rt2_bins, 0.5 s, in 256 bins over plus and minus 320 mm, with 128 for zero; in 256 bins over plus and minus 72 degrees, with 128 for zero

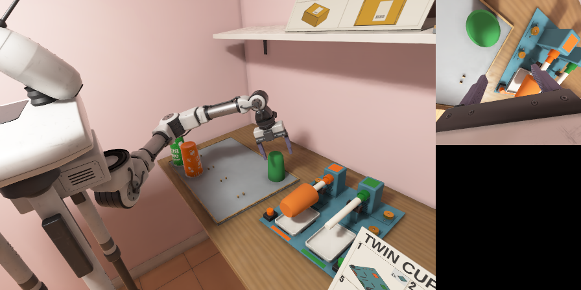R 815 -49 985, 14 -24 -96, 71 -65 27, 90. Base. Camera 271 -697 1508, 37 80 -48, 86 -48 -15

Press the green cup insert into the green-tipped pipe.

0 147 159 123 119 167 147 47 128 128 128
